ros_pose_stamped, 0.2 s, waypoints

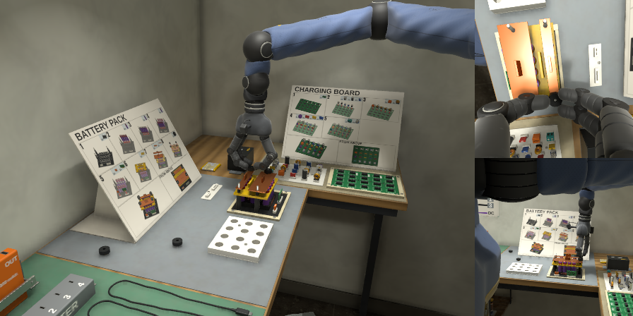R 725 -418 885, 1 3 -100, 98 -20 0, 12, tips 0 -18 158, 15 16 160, -15 17 160. Base. Camera 459 615 1320, 27 -90 -35, -96 -30 1
pose: {position: {x: 0.7254, y: -0.4178, z: 0.8852}, orientation: {x: -0.773, y: -0.634, z: -0.015, w: 0.010}}
gripper: {position: 0.0120}
thumb: {thumb_x: 0.0000, thumb_y: -0.0179, thumb_z: 0.1582}
index: {index_x: 0.0152, index_y: 0.0161, index_z: 0.1601}
middle: {middle_x: -0.0152, middle_y: 0.0171, middle_z: 0.1600}
base: {forward: 0.0000, left: 0.0000, turn_left: 0.000}

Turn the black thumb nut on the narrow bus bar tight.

pose: {position: {x: 0.7261, y: -0.4173, z: 0.8847}, orientation: {x: -0.849, y: -0.527, z: -0.014, w: 0.012}}
gripper: {position: 0.0000}
thumb: {thumb_x: 0.0000, thumb_y: -0.0135, thumb_z: 0.1559}
index: {index_x: 0.0152, index_y: 0.0128, index_z: 0.1584}
middle: {middle_x: -0.0152, middle_y: 0.0121, middle_z: 0.1583}
base: {forward: 0.0000, left: 0.0000, turn_left: -0.001}
